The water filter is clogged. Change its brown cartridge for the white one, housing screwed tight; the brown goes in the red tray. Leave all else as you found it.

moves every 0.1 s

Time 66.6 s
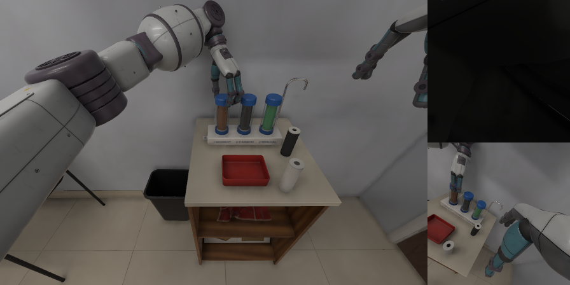C541 R591531335500600500495500600119t521486652i530630654m506630655e666498222 L510566392500600500439500579055t521486653i530409655m506411655e437531326

Lt501485498i500508498m500502499
Lt502471496i500516496m500507498
Lt503464493i500522494m500510497
hold
Lt503464492i499525493m500511497
hold
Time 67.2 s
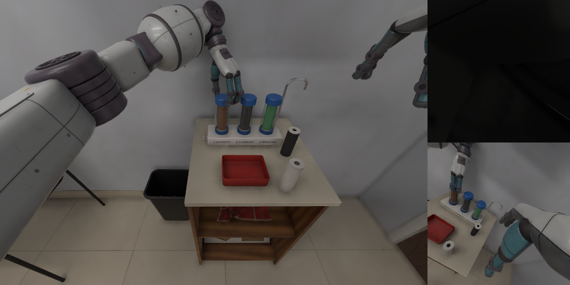C541 R591531335500600500495500600119t521486652i530630654m506630655e666498222 L510566392500600500439500579049t521481653i530410655m505413654e437531326

Lm501510497
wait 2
Lt503465492i500523494m500509497
hold
Lt503467493
Li499522494
Lt503468493m501508497
L500500500500497500500m501508498
L500500500500478500500
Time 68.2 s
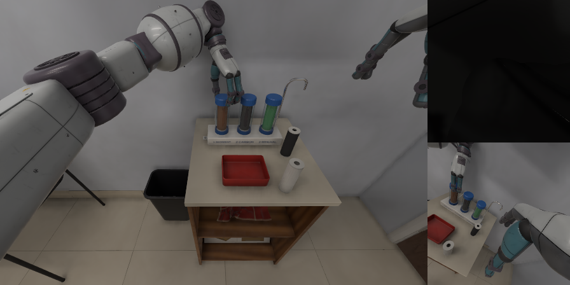C541 R591531335500600500495500600119t521486652i530630654m506630655e666498222 L510566392500600500438500578049t521481653i530410655m506413654e437531326

L500500500500458500500e442509491
L499499500500447499500
L500499500500445499500e431501482
L500499499501448498500t508469494i499520495e436489480
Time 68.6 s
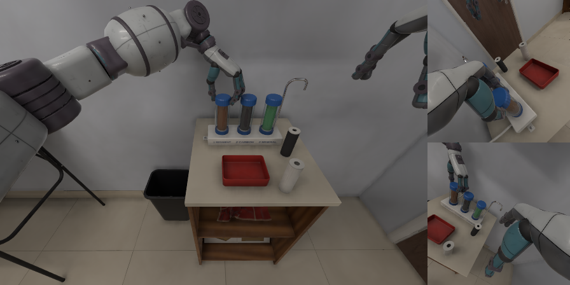C541 R591531335500600500495500600119t521486652i530630654m506630655e666498222 L510567392498600500403498525049t518481653i531411654m506413654e414533322

L500499498501452499500
L500499497501455499500e458477481
L501499497500458499500
L501499496501461499500t509469494e479469486
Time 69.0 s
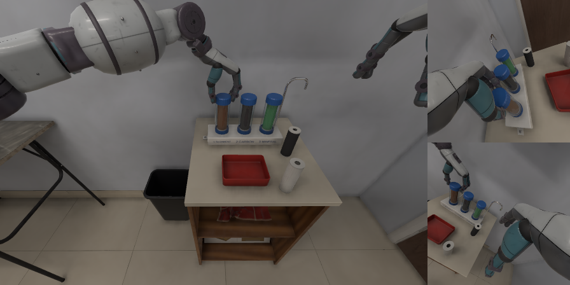C541 R591531335500600500495500600119t521486652i530630654m506630655e666498222 L510566392499600499410499455049t517481653i531411654m506413654e397524314

L501499496501461499500
L502499496501461500500t510470494i498520495
L502500495500461500500e502480497
L503500495500461500500t511471495e509489502
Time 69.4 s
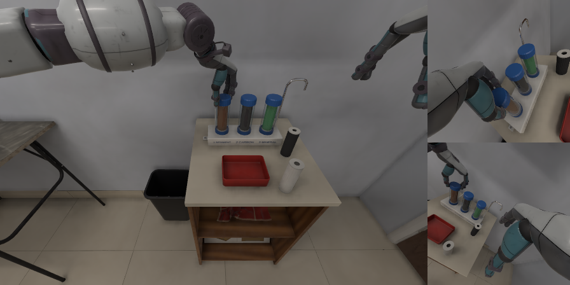C541 R591532335500600500495500600119t521486652i530630654m506630655e666498222 L509566393500600500447500415049t518480653i530410655m505412654e395514312

L503499496500459500500t505471494i500520495m501509497e517487505
L504499496500456501500e527482508
L504499496500451502500e538476510
L504500496499447502500t507471494i499521495m501510497e548480513
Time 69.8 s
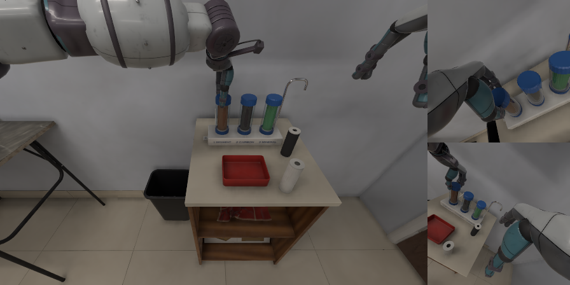C541 R591531335501600500495500600119t521486652i530630654m506630655e666497222 L509566393501600500508500400049t516479652i531409655m505411654e403508314

L504499496499444502500e556483514
L505499497499444502500t507470494i499522495e561491515
L505499497499444502500e563496514
L506500497499444502500e565494510
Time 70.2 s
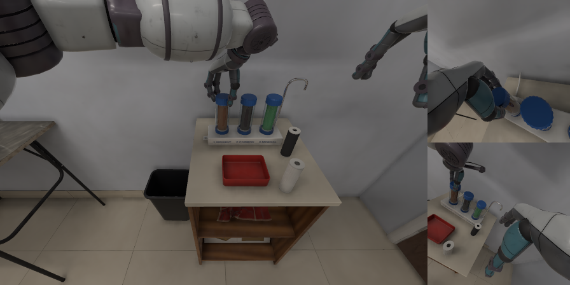C541 R591531335501600500495500600119t521486652i530630654m506630655e666497222 L509566392501600501570499429049t517478653i531408655m505410654e425504319

L506500497498444502500e567484503
L506500498498444501500e569479498
L505500499498444501500e562495499
L505500499499448501500e556501499
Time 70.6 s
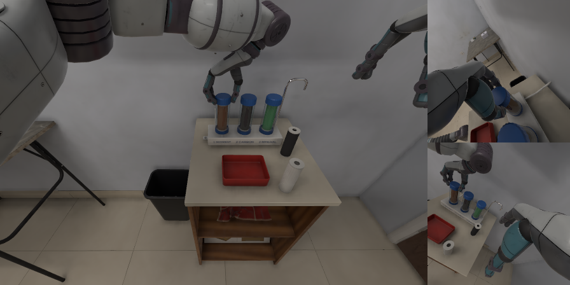C541 R591531335501600500495500600119t521486652i530630654m506630655e666497222 L509566392500600501600500509048t519478653i531407655m505410654e449498320

L505500499499466500500t504473494e538499498
L505500499499485500500
L504500500499497499500
L504500500
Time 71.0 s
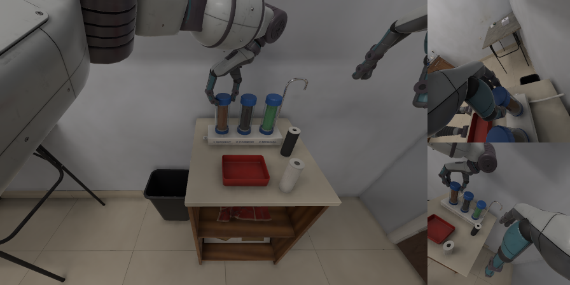C541 R591531335500600500495500600119t521486652i530630654m506630655e666498222 L509566392499600500595500531049t519478653i531407655m506410654e459498319

Lt502478496i498520496m501509498
Lt501492499i499507499m500504499
Lt500501500i501500500m499500500
Li501500500m500499500
Lt500501500i500501500
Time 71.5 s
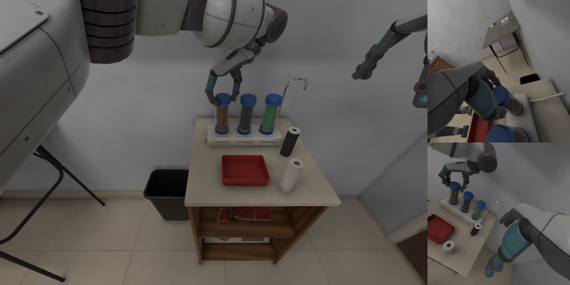C541 R591531335500600500495500600119t521486652i530630654m506630655e666498222 L509566392500600500595500530053t520478653i532403655m505407655e459498319

Lt500502500i499501500m501500500
Lt500503500i499500500m500499500
Lt500506500i499497499m500494499
Lt501506500i498495499m500491499
Lt501504500i498496499
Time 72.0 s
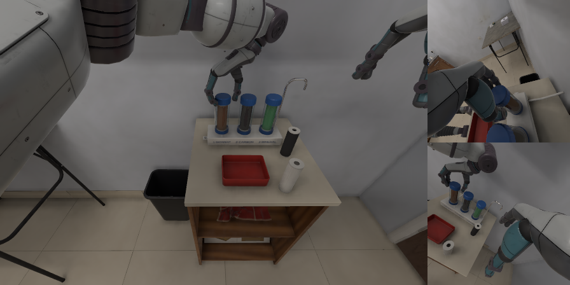C541 R591531335500600500495500600119t521486652i530630654m506630655e666498222 L510566392500600500595500530063t520484653i531399655m505401654e459498319

Lt501501500m500498500
Lt501500500i500501500
L499499500500501500500
L498494501500507500500e492498500
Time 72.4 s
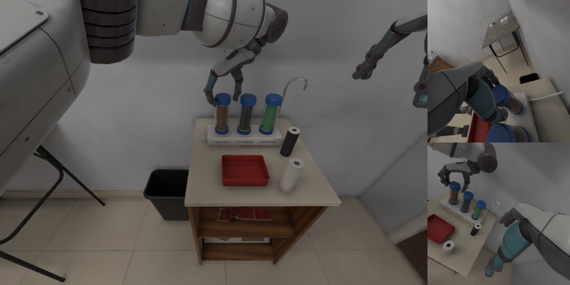C541 R591531335500600500495500600119t521486652i530630654m506630655e666498222 L510566392500600500595500530066t521485653i530398654m505399654e459498319

L496489502500516500500e483496500
L496490502500532500500e469491498
L498496500500547500500e459482494
L500499499501556499500
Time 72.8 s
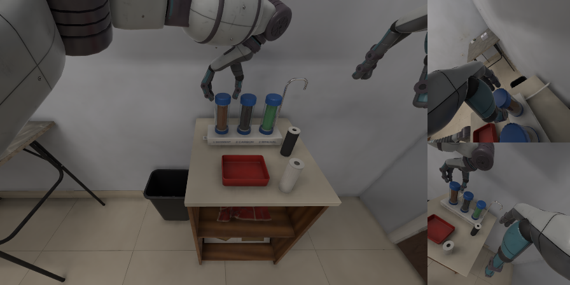C541 R591531335500600500495500600119t521486652i530630654m506630655e666498222 L509563392500600499599500489066t521485653i530399654m505399654e448494318

L500499499501558499500
L499499499501558499500
L499500500500557499500
L499500500500557498500e435506488
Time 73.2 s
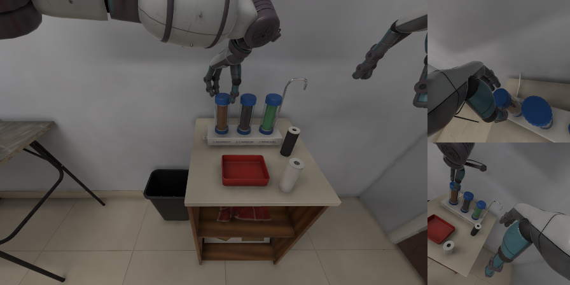C541 R591531335500600500495500600119t521486652i530630654m506630655e666498222 L509562392499600499560500420066t521485653i530399654m505399654e425491315

L499500500500557498500
L499500499500555498500e443517488
L499501499500551498500
L500500500500547498500e461525493
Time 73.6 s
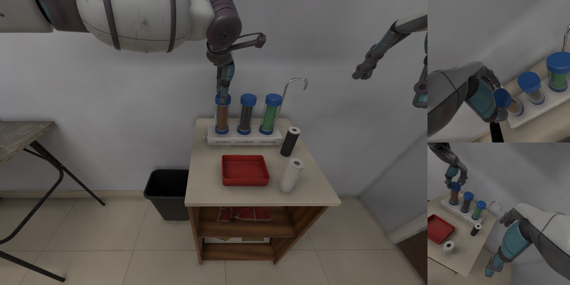C541 R591531335500600500495500600119t521486652i530630654m506630655e666498222 L509562392498600500487500401066t521485653i530399654m505399654e404497311

L500502501500543498500
L499501501500540497500
L499501501499538498500e486529502
L499501501499537498500
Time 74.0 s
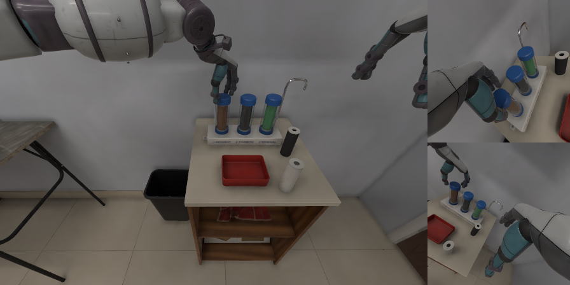C541 R591531335500600500495500600119t521486652i530630654m506630655e666498222 L509563392499600501435500424066t521485653i530399654m505399654e395508310

Re499499500 L500500501499537499500e501525507
L500502501499538499500
L501500501499540499500e516529513
L500502500498541499500
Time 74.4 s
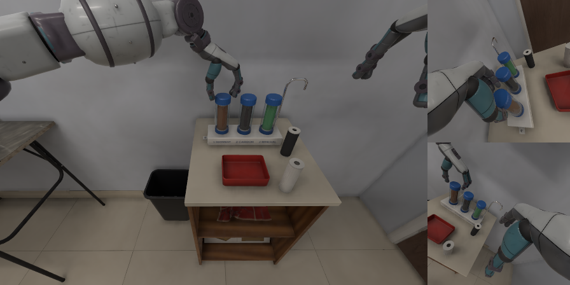C541 R591531335500600500495500600119t521486652i530630654m506630655e666497222 L509562392499600501405500469066t521485653i530399654m505399654e397519314

L500501500498544500500e536522518
L501502500498548500500
L502500500499552500500
L501502500499555501500e571503520
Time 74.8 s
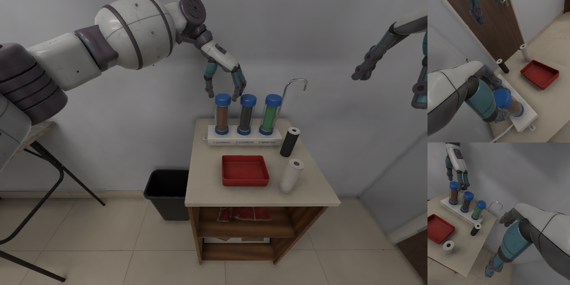C541 R591532335501600500495500600119t521486652i530630654m506630655e666497222 L508563393501600501406500534066t521485653i530399654m505399654e414528322

L502504500499551501500
L502510500499538501500
L501513499499522502500
L499509499499509502500
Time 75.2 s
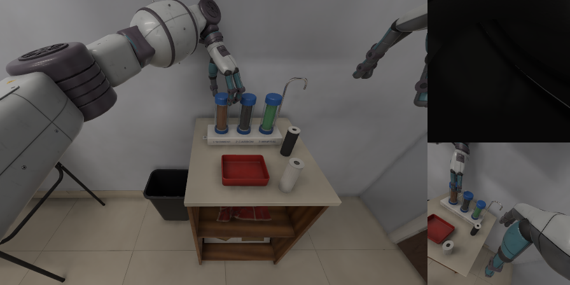C541 R591531335500600500495500600119t521486652i530630654m506630655e665497222 L509565392502600501437500578066t521485653i530399654m505399654e434528325

hold
L500500500
hold
hold
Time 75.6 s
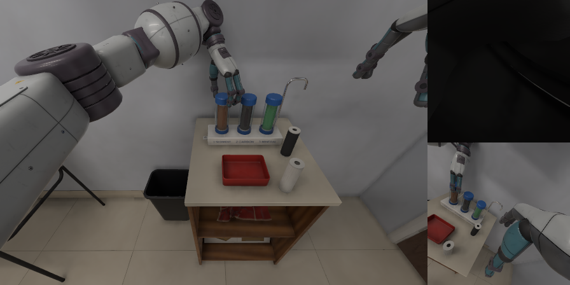C541 R591531335500600500495500600119t521486652i530630654m506630655e666497222 L509566392500600500439500579066t521485653i530399654m505399654e436528326

Lt500498500i500502500m500501500
Lt500495500i500505500m500505500
Lt500492500i500508500m500508500
Lt500490500i500510500m500510500
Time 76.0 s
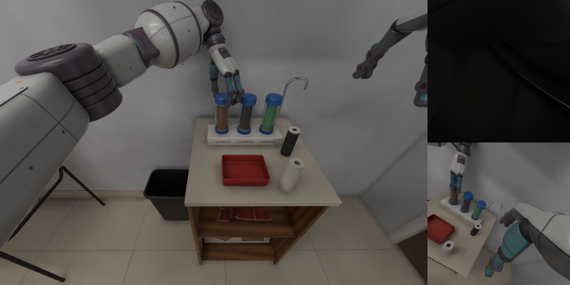C541 R591531335500600500495500600119t521486652i530630654m506630655e666497222 L509566392500600500439500579057t521481653i530404654m505404654e436528326

Lt500499500i500501500m501500500
Lt501488498i500507499m500501499
Lt502475495i499515497m500504498
Lt503467493i499520496m500509498
L500500499500498500500t503469493i499521496
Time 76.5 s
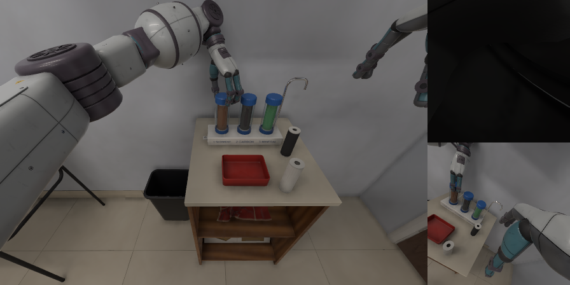C541 R591531335500600500495500600119t521486652i530630654m506630655e666497222 L509566392500600500439500579050t521477653i530406654m506407653e436528325

L501500500500481501500t503466492i500524495m501511498e473499495
L500500500500460501500
L499500499500447500500m500509498e426501484
L499500500501444498500
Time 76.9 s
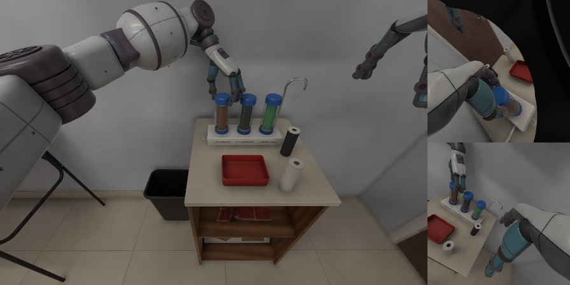C541 R591531335500600500495500600119t521486652i530630654m506630655e666498222 L509566392498600500410498544049t520478653i530407654m506409654e419528323

L500500500501447498500e436486478
L500500500501451498500e449474478
L500500500501455499500
L500500500501459499500
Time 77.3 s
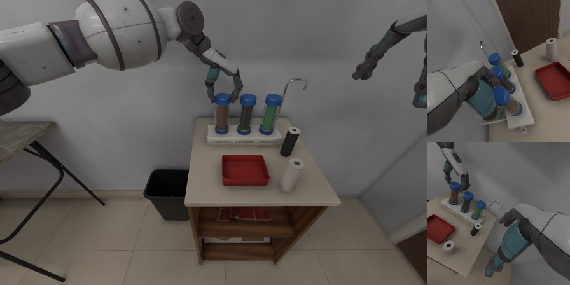C541 R591531335500600500495500600119t521486652i530630654m506630655e666498222 L509566393499600500403499476049t520478653i530407654m506409654e399519315

L500500500500461499500e483467485
L501500500501462499500t505465491
L501500500501463500500e500458488
L501500499501464500500
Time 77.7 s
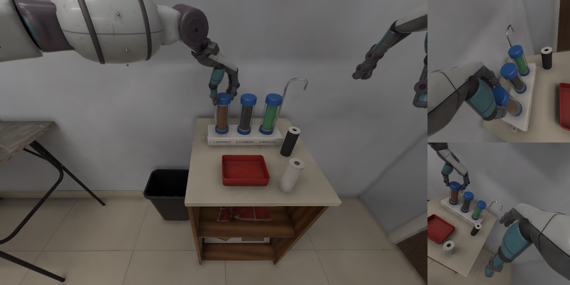C541 R591531335500600500495500600119t521486652i530630654m506630655e666497222 L509566392500600500429499430049t520477653i530407654m506408654e396505310

L501500500500463500500e510479498
L500500500500460500500e509505506
L500500500500458501500e515521514
L501500500500453501500e526514516
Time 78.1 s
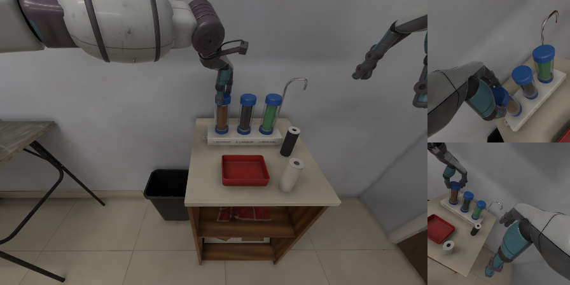C541 R591531335500600500495500600119t521486652i530630654m506630655e666497222 L509566392501600499476499403049t520477653i530407655m506408654e399504311

L501500500500448502500
L502500500500445502500e552488515
L501500500500444502500e559486514
L501500500499443502500e563485511
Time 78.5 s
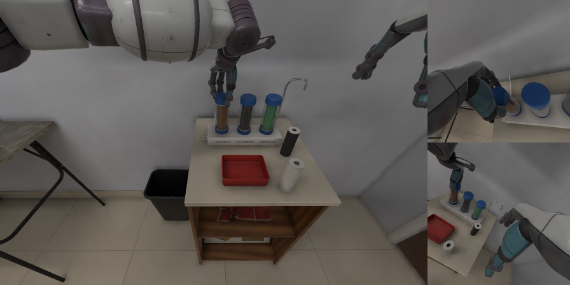C541 R591531335501600500495500600119t521486652i530630654m506630655e665497222 L509566392502600500549499413049t520477653i530407655m505408654e417502317

L501500500499443502500t506465491
L501501500499444502500e563496508
L501501500498444502500e566491503
L501500500498444502500e563494500
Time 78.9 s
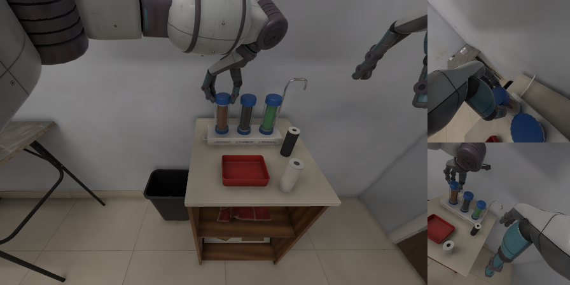C541 R591531335501600500495500600119t521486652i530630654m506630655e665497222 L509566392501600501597499474049t521478653i530407655m505409654e441498320

L501501500498445501500e557502500
L501501500499460501500e542502499
L501500500499480501500
hold
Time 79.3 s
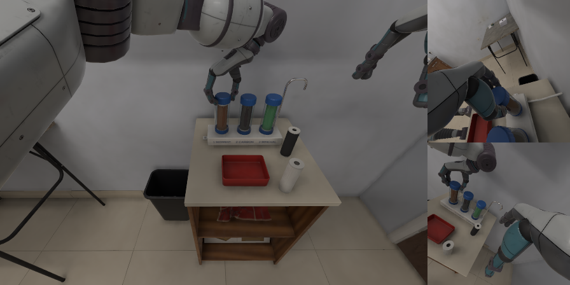C541 R591531335500600500495500600119t521486652i530630654m506630655e665497222 L509565392500600501596500530049t521477653i530407655m505408654e458498319

hold
Lt505467492i499522495
Lt502484497i499511498m500504499
Lt499500500i500500501m500500501
Lt500501500i500499500m500499500
hold
Lt500500499i500500499m500499500
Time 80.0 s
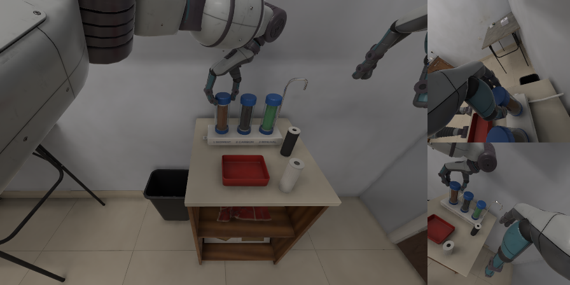C541 R591531335500600500495500600119t521486652i530630654m506630655e666497222 L509565392500600500595500530054t521479653i530404655m505407654e458498320

Lt500501500i500499500m500499500
Lt500505500i500495500m500494500
Lt500508500i500492500m500492500
Lt500505500i500494500m500494500
Lt500502500i500499500
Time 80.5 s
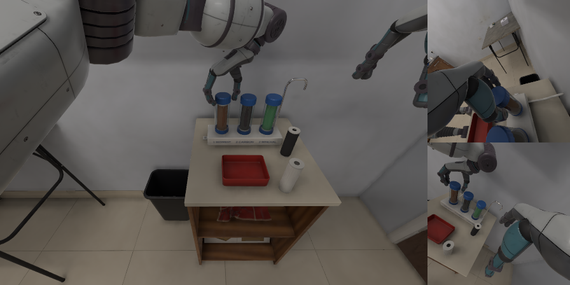C541 R591531335500600500495500600119t521486652i530630654m506630655e666497222 L509565392500600500595500530067t521486653i530397655m505399654e458499320

L500497500500505500500t500499500i500502500
L499491500500513500500e487495499
L499489500500527499500e474492499
L499493500500543499500
